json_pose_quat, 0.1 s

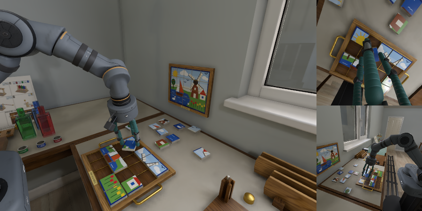R 496 62 68, 21 16 -96, 92 -37 14, 61. Base. Camera 218 -410 431, 63 68 -37, 73 -68 -1
{"arm": {"position": [0.496, 0.062, 0.068], "rotation": [0.007, -0.817, -0.561, -0.133], "gripper": 0.061}, "base": [0.000, 0.000, 0.000]}

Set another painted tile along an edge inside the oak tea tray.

{"arm": {"position": [0.432, 0.053, 0.067], "rotation": [0.037, -0.703, -0.698, -0.132], "gripper": 0.056}}
